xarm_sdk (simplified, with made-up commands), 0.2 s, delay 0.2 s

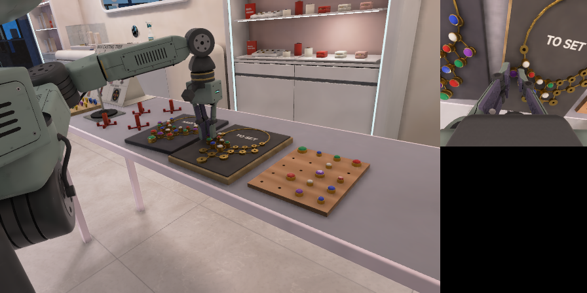R 743 -44 46, 0 0 -100, -21 -98 0, 14. Base. Camera 23 -373 346, 85 35 -40, 35 -93 -9
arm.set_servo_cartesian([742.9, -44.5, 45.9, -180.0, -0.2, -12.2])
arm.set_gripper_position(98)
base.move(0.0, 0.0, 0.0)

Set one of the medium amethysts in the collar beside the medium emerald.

arm.set_servo_cartesian([742.9, -44.5, 46.9, -180.1, -0.2, -12.2])
arm.set_gripper_position(204)
base.move(0.0, 0.1, 0.0)
